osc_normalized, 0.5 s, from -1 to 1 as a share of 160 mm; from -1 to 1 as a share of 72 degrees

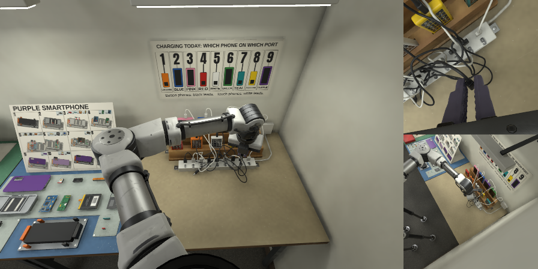R 729 -184 160, 23 -9 -97, -38 -93 0, 11. Base. Head -3 44. Camera 252 -4 726, 72 -3 -69, -5 -100 0

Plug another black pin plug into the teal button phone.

[0.494, -0.454, 0.221, -0.084, -0.359, 0.243, 1.00, 0.000, 0.000, 0.000, 0.000, 0.000]
